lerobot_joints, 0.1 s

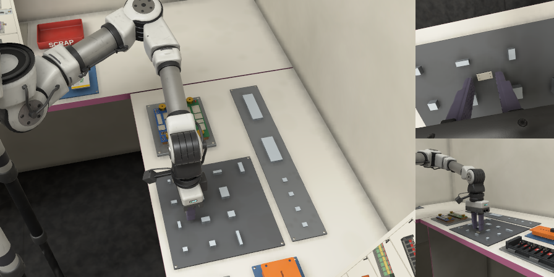R joints -32 98 106 129 93 73 86, 559 -183 28, 0 0 -100, 4 100 0, 32. Torso joints 663. Base. Camera 389 -861 1018, 21 65 -73, 95 -31 0
{"j1.pos": -32.0, "j2.pos": 98.4, "j3.pos": 105.7, "j4.pos": 128.8, "j5.pos": 93.1, "j6.pos": 72.7, "j7.pos": 86.3, "grip.pos": 29, "t1.pos": 662.8, "forward.pos": 0.0, "left.pos": 0.0, "turn_left.pos": 0.0}

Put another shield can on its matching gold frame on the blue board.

{"j1.pos": -32.1, "j2.pos": 98.2, "j3.pos": 106.0, "j4.pos": 128.8, "j5.pos": 93.5, "j6.pos": 72.5, "j7.pos": 86.1, "grip.pos": 29, "t1.pos": 662.7, "forward.pos": 0.0, "left.pos": 0.0, "turn_left.pos": 0.0}
